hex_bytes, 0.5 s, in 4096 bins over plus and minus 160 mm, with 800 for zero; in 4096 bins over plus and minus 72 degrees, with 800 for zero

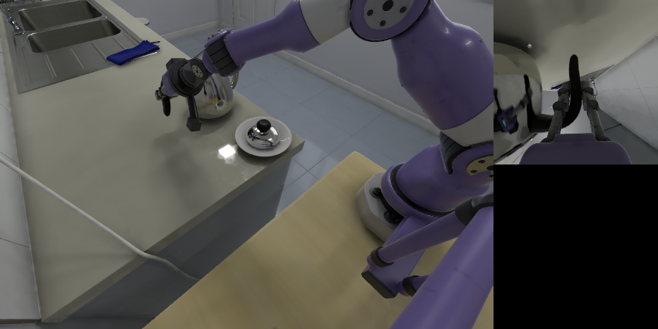R -203 287 440, -65 60 47, -73 -30 -62, 17. Camera 385, 0 79 61, 100 0 0

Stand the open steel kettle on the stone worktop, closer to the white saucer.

8627D384D800800800FFF
